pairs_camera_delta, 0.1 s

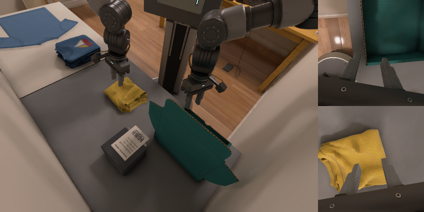R -191 -118 729, -20 61 76, -68 -65 34, 42. L 135 -10 638, -4 71 71, -88 31 -37, 41. Base. Camera 625, 10 -56 -82

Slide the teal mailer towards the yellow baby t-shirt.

R: position x=-5 y=-7 z=+6 rotation rx=-0.9 ry=-0.9 rz=+0.2 grip=+3 | L: position x=+15 y=+21 z=+4 rotation rx=+1.4 ry=-3.2 rz=-5.7 | base forward=+0 left=+0 turn_left=+0.0
